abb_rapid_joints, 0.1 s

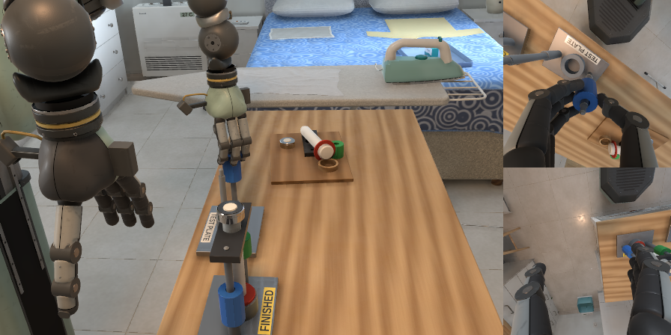R joints -12 128 14 112 -72 33 36, 434 -441 1160, 0 0 -100, 0 100 0, 126, tips 0 -75 145, 23 74 147, 0 74 147, -23 74 147. L joints 115 26 -116 121 -62 11 127, 441 75 1021, 2 -8 -100, -56 83 -8, 30, tips 0 22 145, 23 -13 144, 0 -25 147, -23 -16 145. Torso joints 791. Base. Camera 699 -846 1494, -20 86 -47, 98 19 -6
T_ROB_R: MoveAbsJ [-12.1,128.0,13.6,112.4,-72.5,33.2,36.4], vmax, fine, tool0;
T_ROB_R: g_MoveTo 126.1;
T_ROB_R: Set_thumb [0.0,-75.3,145.1];
T_ROB_R: Set_index [23.0,73.7,146.7];
T_ROB_R: Set_middle [0.0,73.7,146.7];
T_ROB_R: Set_ring [-23.0,73.7,146.7];
T_ROB_L: MoveAbsJ [115.4,25.7,-115.8,120.5,-61.9,10.8,127.2], vmax, fine, tool0;
T_ROB_L: g_MoveTo 29.6;
T_ROB_L: Set_thumb [0.0,22.2,144.5];
T_ROB_L: Set_index [23.0,-13.4,144.0];
T_ROB_L: Set_middle [0.0,-25.1,147.2];
T_ROB_L: Set_ring [-23.0,-15.9,145.2];
Set_torso [790.7];
Set_base [0.0,0.0,0.0];

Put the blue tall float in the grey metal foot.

T_ROB_R: MoveAbsJ [-12.0,127.9,13.6,112.5,-72.5,33.2,36.5], vmax, fine, tool0;
T_ROB_R: Set_index [23.0,73.6,146.8];
T_ROB_R: Set_middle [0.0,73.6,146.8];
T_ROB_R: Set_ring [-23.0,73.6,146.8];
T_ROB_L: MoveAbsJ [111.2,25.1,-117.7,119.5,-60.4,6.2,126.1], vmax, fine, tool0;
T_ROB_L: g_MoveTo 14.7;
T_ROB_L: Set_thumb [0.0,10.4,140.8];
T_ROB_L: Set_index [23.0,-13.0,143.9];
T_ROB_L: Set_middle [0.0,-7.9,142.1];
T_ROB_L: Set_ring [-23.0,-11.9,144.0];
